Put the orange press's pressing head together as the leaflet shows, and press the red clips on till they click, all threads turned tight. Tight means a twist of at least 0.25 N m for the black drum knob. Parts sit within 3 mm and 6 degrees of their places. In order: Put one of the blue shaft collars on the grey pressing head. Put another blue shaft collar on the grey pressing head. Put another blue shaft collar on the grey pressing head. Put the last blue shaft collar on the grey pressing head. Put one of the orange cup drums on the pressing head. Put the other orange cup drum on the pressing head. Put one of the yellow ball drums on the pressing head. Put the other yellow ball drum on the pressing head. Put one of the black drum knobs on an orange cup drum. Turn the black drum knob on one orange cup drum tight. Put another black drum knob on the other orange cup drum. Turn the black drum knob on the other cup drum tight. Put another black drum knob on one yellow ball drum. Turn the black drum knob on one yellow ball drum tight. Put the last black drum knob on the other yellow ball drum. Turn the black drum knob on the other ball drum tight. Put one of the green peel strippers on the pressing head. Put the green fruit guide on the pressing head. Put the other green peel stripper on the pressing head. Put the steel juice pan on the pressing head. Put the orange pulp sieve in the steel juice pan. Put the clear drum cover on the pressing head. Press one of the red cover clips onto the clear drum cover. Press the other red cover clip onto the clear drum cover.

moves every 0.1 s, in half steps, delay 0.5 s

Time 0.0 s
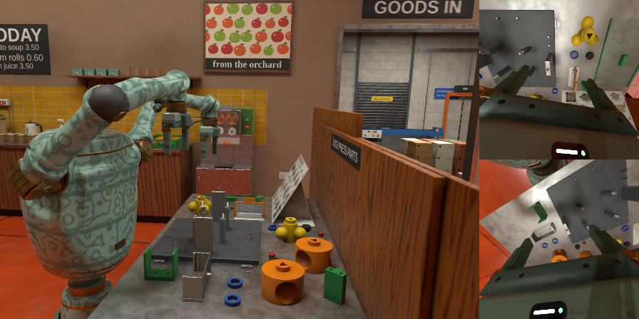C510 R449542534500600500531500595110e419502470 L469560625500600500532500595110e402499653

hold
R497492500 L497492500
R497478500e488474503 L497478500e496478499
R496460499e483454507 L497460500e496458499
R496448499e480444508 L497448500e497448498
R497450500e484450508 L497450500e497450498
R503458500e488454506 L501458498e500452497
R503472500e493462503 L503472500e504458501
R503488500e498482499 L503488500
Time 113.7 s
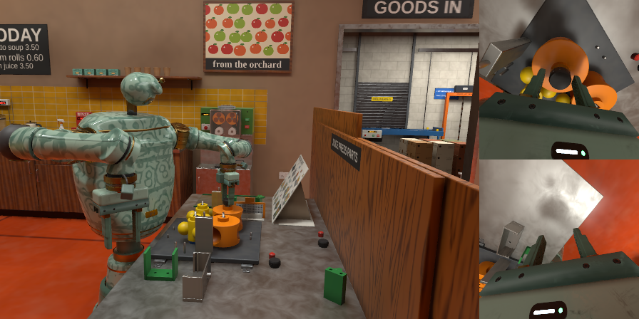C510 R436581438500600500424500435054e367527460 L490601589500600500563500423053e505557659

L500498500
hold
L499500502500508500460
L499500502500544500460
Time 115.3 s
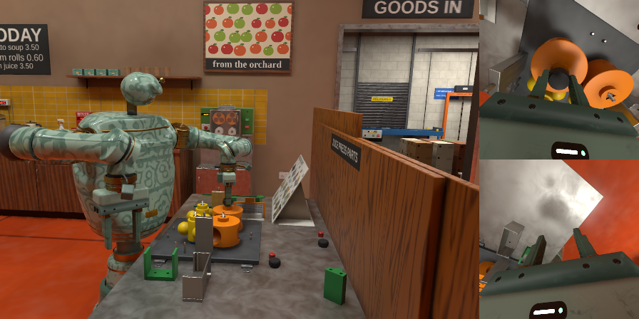C510 R436581438500600500424500435054e367527460 L491601588501600499494499400038e506552659

L498498503502610501500
L498498503502610501500
L499498504502608501500
L499498504500608503500
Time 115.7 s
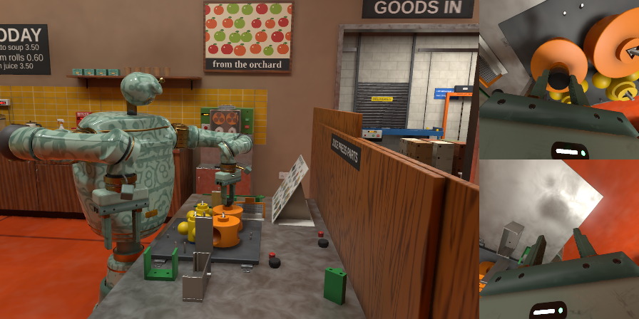C510 R436581438500600500424500435054e367527460 L491601588500600500425500434038e507547659

L499498504500608503500
L499498504502608501500
L499498504502608501500
L499498504502608501500
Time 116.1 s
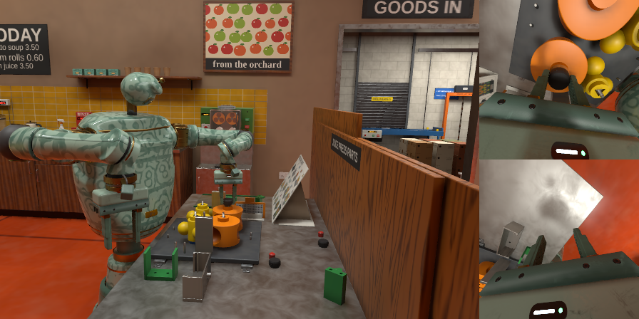C510 R436581438500600500424500435054e367527460 L490601588501600500400501506038e507543659

L499498504502608501500
L500498503502608501500
L502498504502608501500
L502498504502608501500
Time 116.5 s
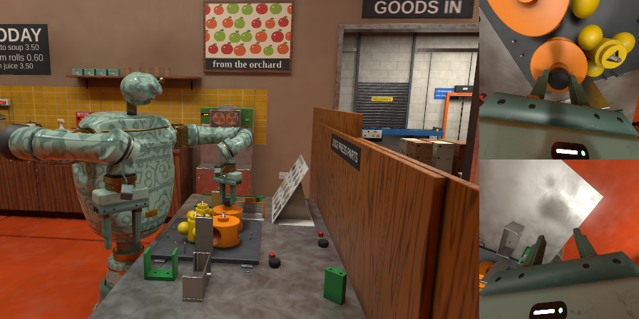C510 R436581438500600500424500435054e367527460 L490601588501600499434501575038e507540659

L502498504502608501500
L502498504502606501500
L500498503503600500500
L500498503503564500500
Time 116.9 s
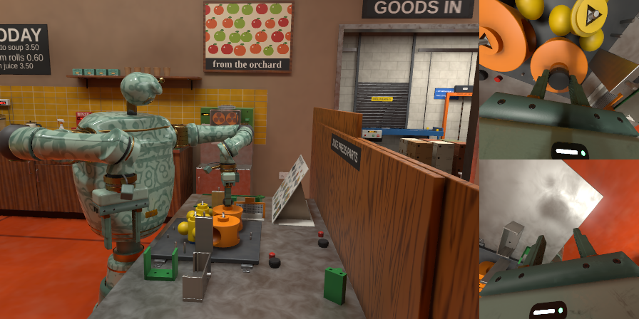C510 R436581438500600500424500435054e367527460 L490601588501600499505501600038e507536659

L500498503501526498500
hold
hold
L500498503501456498515
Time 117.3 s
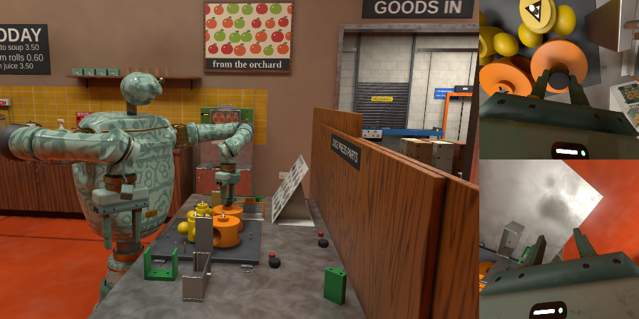C510 R436581438500600500424500435054e367527460 L490602588500600499573501569038e507533658

L500498503501410498500
L502498501501390498500e501510498
L500500500501388498500
L500500500500390500500
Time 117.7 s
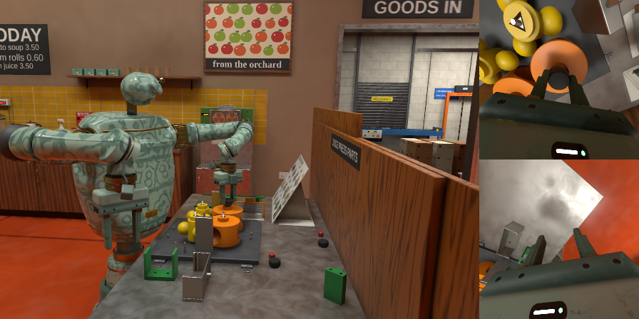C510 R436581438500600500424500435054e367527460 L490602588500600499580501560038e507533658

L499498502500388500500
L499500502500388500500
L497500500501390498500
L498500499500390497500
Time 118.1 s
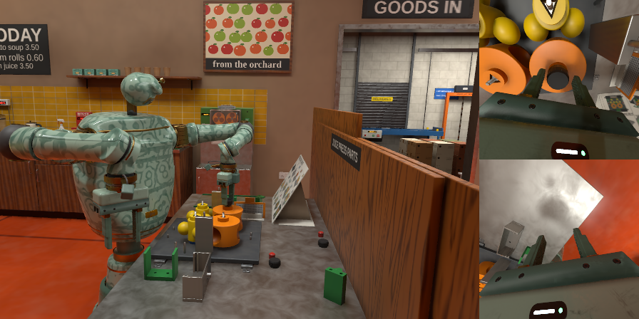C510 R436581438500600500424500435054e367527460 L490601589500600500521500598053e507535658

L498500499500390497500
L499500502500388500500
L499500502500390500500
L500500500498390499500
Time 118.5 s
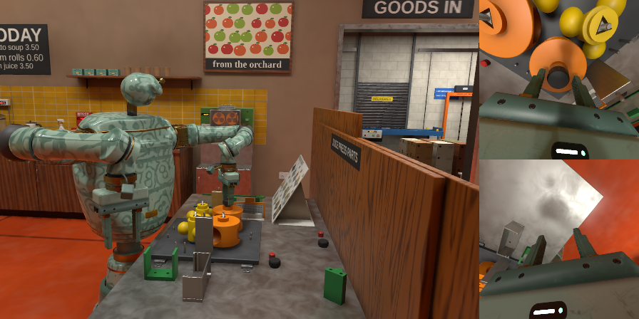C510 R436581438500600500424500435054e367527460 L490601589500600500444500583053e507539659

L500498500500390497500
L500498500501388498500
L499500502500388500500
L499500502500390500500
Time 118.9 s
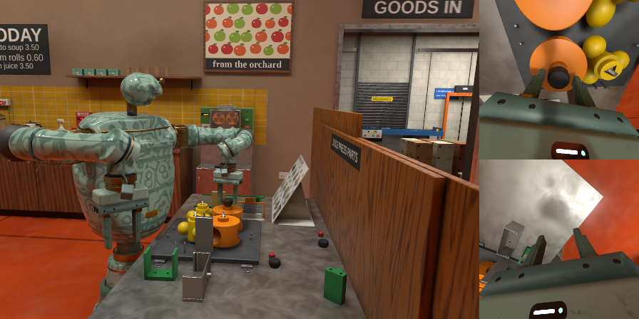C510 R436581438500600500424500435054e367527460 L490601589500600500401500517053e507543659

L499500502501390498500
L498500499501390498500
L498500499501390498500
L497500500500390500500
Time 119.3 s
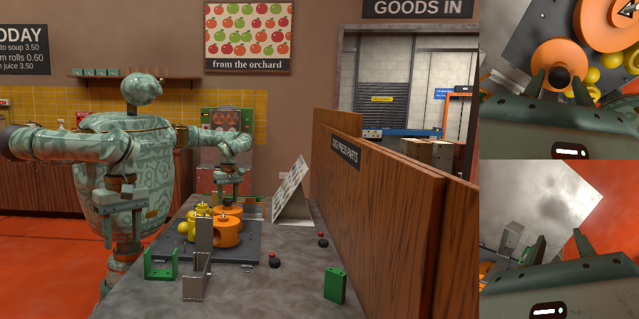C510 R436581438500600500424500435054e367527460 L490601589500600500420500440053e507547659

L499500502500388500500
L500498500501390498500
L498498499501390498500
L498500499501390498500
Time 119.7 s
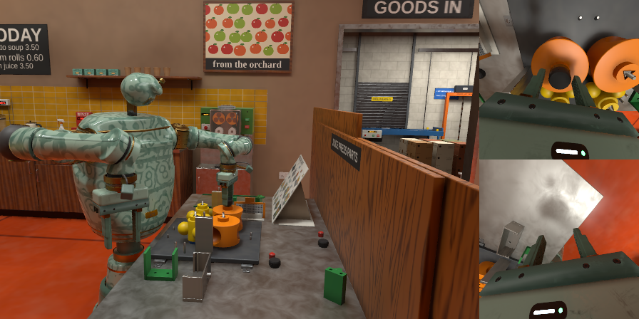C510 R436581438500600500424500435054e367527460 L490601589500600500488500401053e506552659

L499500502501388498500
L499500502501390498500
L500500500500398497500
L500500500500434500500
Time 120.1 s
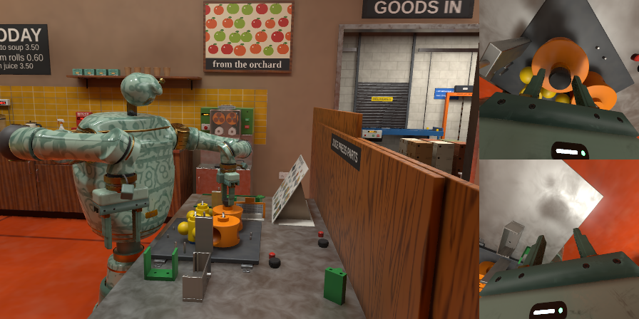C510 R436581438500600500424500435054e367527460 L490601589500600500563500423053e505557659

L499500502500474500500
hold
hold
L500498500500546500460
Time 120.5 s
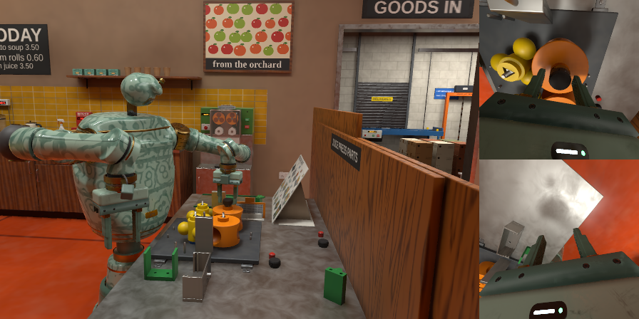C510 R436581438500600500424500435054e367527460 L490601589500600500600500491053e504563658

L500498500500590500460
L497498500500610503461
L497498500500612503500
L496498502500612503500
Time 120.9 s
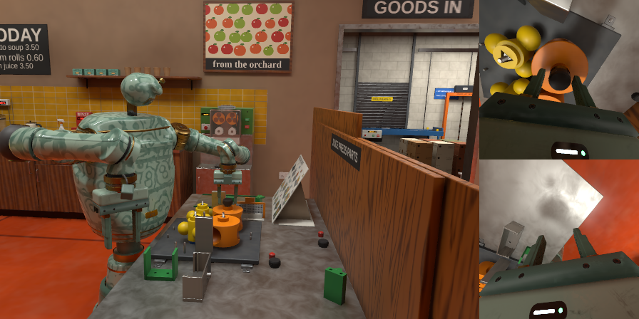C510 R436581438500600500424500435054e367527460 L490602589500600500600500502053e504564658

L496498502500610503500
L496498502500610503500
L496498502502610501500
L496498502502610501500
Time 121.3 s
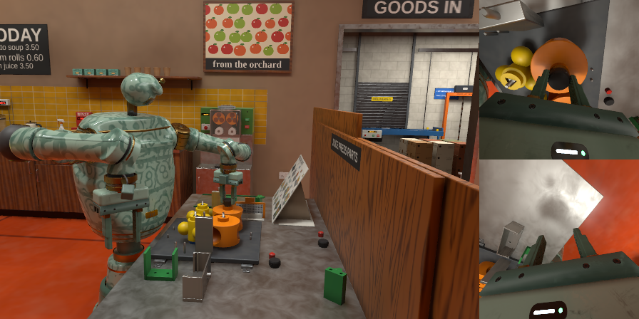C510 R436581438500600500424500435054e367527460 L491602589501600500577499436038e505558659

L496498502502610501500
L496498502502610501500
L498498503502612501500
L498498503502612501500
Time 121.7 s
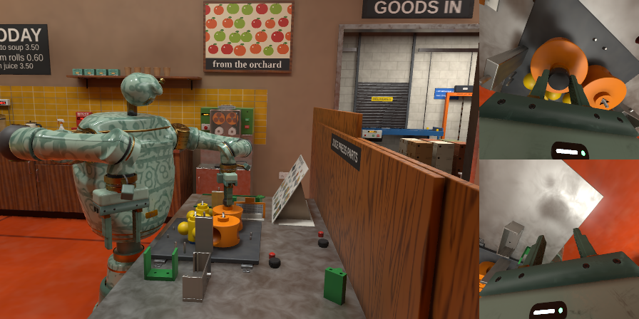C510 R436581438500600500424500435054e367527460 L491602588501600499508499400038e506553659

L496498505502610501500
L496498505502610501500
L498498503502610501500
L499498504502610501500
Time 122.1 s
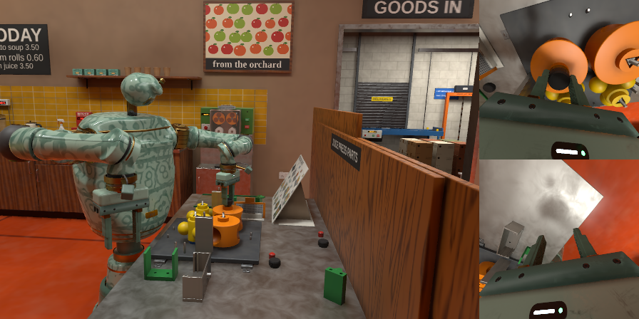C510 R436581438500600500424500435054e367527460 L491602588501600499433500426038e507548659

L499498504502610501500
L499498504502610501500
L499498504502610501500e501470496
L499498504502610501500
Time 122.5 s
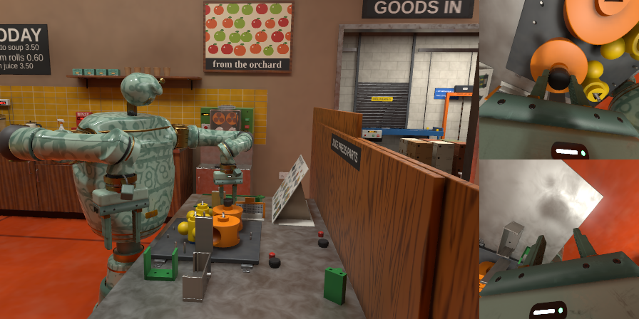C510 R436581438500600500424500435054e367527460 L490602588501600499400501497038e507544659

L501498506502610501500
L501498506502612501500
L502498504503610500500
L502498504503610500500
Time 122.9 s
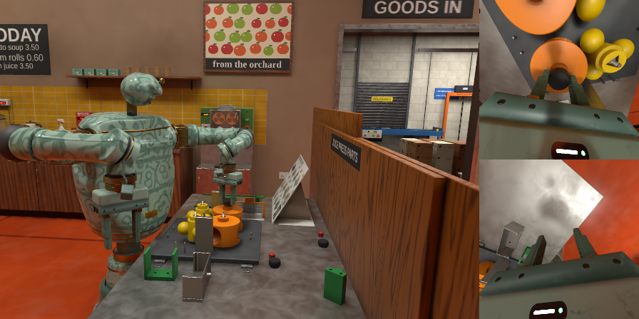C510 R436581438500600500424500435054e367527460 L490602588500600499428501570038e507540659

L502498504503610500500
L502498504503612500500
L502498504503602500500
L502496504503566500500
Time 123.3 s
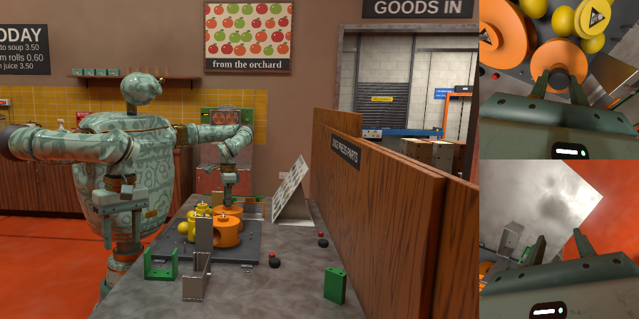C510 R436581438500600500424500435054e367527460 L490602588500600499500501600038e507536658

hold
L500496503501504498500
hold
L502496501501492498515
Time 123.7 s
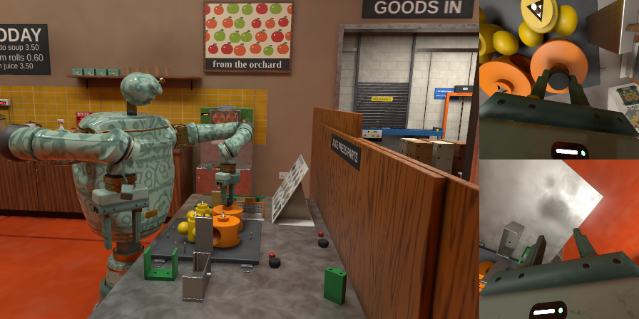C510 R436581438500600500424500435054e367527460 L490602588500600499571501570038e507532658

L500496503501454498500
L500498503501414498500
L500500503501392498500
L500500500501390498500
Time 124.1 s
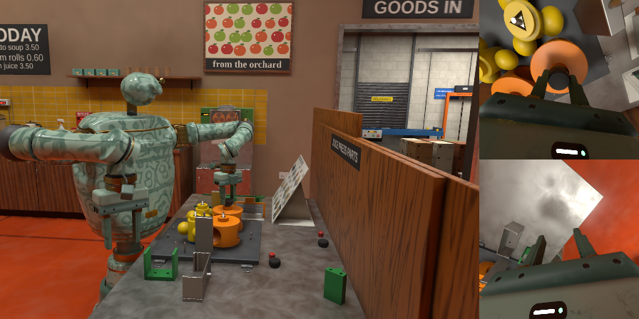C510 R436581438500600500424500435054e367527460 L490602588500600499579501562038e507532658

L498500499500390500500
L498500499498390499500
L500498500498390499500
L499498502501390498500
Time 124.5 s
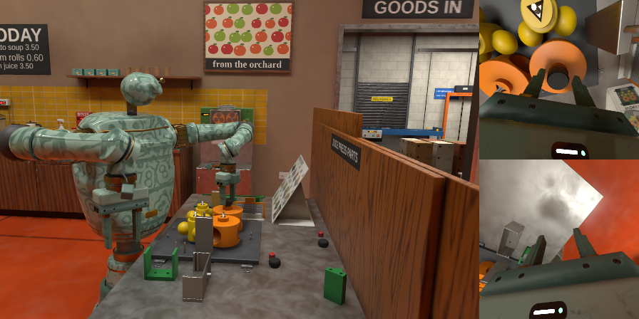C510 R436581438500600500424500435054e367527460 L490602589500600500538500592053e507534658

L499500502500390500500
L500500500500390500500
L499500502500388500500
L500500500501388498500
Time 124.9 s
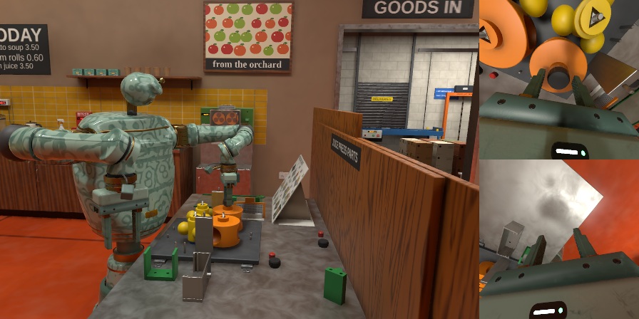C510 R436581438500600500424500435054e367527460 L490602589500600500460501592053e507538659

L500500500501390498500
L498500499500390497500
L497500500500390497500
L499498502500390500500
